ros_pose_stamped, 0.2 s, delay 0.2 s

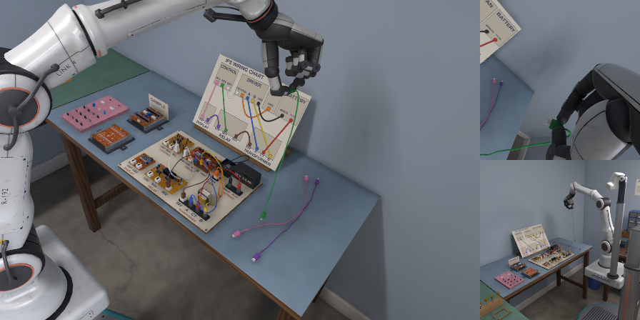R 668 -225 1315, -3 -39 -92, 99 -12 2, 0, tips 25 51 154, 26 81 156, 9 64 89, -14 62 79, -31 59 72. Base. Camera 25 -543 1719, 62 42 -66, 63 -77 11
pose: {position: {x: 0.6675, y: -0.2250, z: 1.3151}, orientation: {x: 0.734, y: 0.650, z: -0.141, w: 0.138}}
gripper: {position: 0.0000}
thumb: {thumb_x: 0.0246, thumb_y: 0.0513, thumb_z: 0.1542}
index: {index_x: 0.0258, index_y: 0.0806, index_z: 0.1564}
middle: {middle_x: 0.0092, middle_y: 0.0638, middle_z: 0.0885}
ring: {ring_x: -0.0143, ring_y: 0.0616, ring_z: 0.0792}
little: {little_x: -0.0312, little_y: 0.0593, little_z: 0.0716}
base: {forward: 0.0000, left: 0.0000, turn_left: 0.000}

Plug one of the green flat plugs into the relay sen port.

pose: {position: {x: 0.6676, y: -0.2250, z: 1.3151}, orientation: {x: 0.734, y: 0.650, z: -0.142, w: 0.138}}
thumb: {thumb_x: 0.0252, thumb_y: 0.0561, thumb_z: 0.1521}
index: {index_x: 0.0267, index_y: 0.0748, index_z: 0.1535}
middle: {middle_x: 0.0092, middle_y: 0.0638, middle_z: 0.0884}
ring: {ring_x: -0.0145, ring_y: 0.0619, ring_z: 0.0790}
little: {little_x: -0.0310, little_y: 0.0593, little_z: 0.0714}
base: {forward: -0.0001, left: 0.0001, turn_left: 0.000}
